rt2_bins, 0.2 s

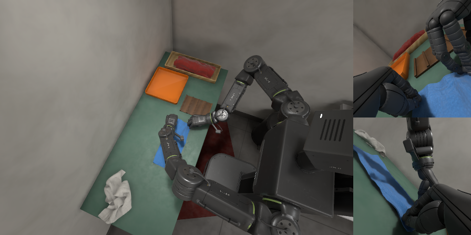R 442 -142 815, 43 20 -88, 80 37 47, 0, tips 11 38 103, 19 39 105, 3 41 106, -11 39 102, -23 40 92. L 539 -144 813, 6 -30 -95, -16 94 -31, 0, tips 12 -38 103, 19 -42 105, 3 -41 105, -11 -38 103, -23 -40 92. Base. Camera 383 213 1783, 15 -36 -92, -93 -36 -1

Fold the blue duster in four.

0 128 128 128 128 128 128 255 129 140 121 127 122 125 128 124 126 128 128 128 128 128 128 128 128 128 128 128 128 255 130 117 120 127 134 125 128 131 127 128 128 128 128 128 128 128 128 128
